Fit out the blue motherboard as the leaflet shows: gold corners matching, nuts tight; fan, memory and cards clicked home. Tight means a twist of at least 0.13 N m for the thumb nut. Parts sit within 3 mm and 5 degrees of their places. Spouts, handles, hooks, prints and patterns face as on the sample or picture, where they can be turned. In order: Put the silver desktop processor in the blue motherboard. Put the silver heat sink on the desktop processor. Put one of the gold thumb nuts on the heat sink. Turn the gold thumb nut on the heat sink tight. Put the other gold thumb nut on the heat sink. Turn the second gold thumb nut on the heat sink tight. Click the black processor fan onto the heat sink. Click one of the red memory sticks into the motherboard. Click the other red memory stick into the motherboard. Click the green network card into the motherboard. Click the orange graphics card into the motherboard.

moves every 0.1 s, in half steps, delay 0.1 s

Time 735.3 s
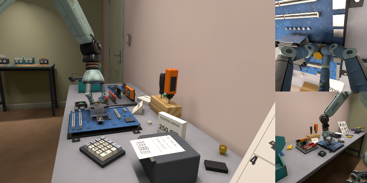C514 R456560425512595472536522590007t500487644i506505641m498514642e419439389

R510494493507566479500t500515492i486492491
R507496492508566480500i485494491m503484494
R507496492508566480500i482495490m502484495
R507496492507566479500t500514493i482497490m500485497
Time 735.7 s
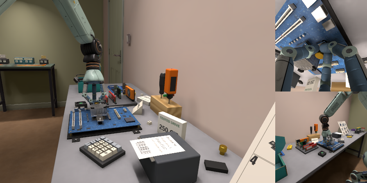C514 R456560425511595472577509563007t500488644i510500642m506512637e420439390

R507496492507566479500t500513494i483500492m497486499
R505496491508566480500t500511495i484503494m492488502
R505496491508564480500t500509496i486507495m488489504
R506496490507564479500t500505498i493505499m484491507
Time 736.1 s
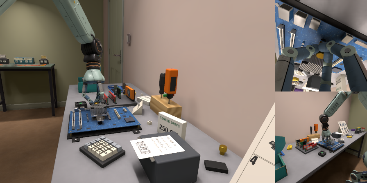C514 R456560426511595472598494518008t500488644i510497642m510510635e420439390

R505498488507566479500t500503499i496507500m480493509
R504500489508568480500t500501499i498508501m482495508
R503500488508568480500t500500499i499510502m480497509
R500500487508566480500t500502500m481497510
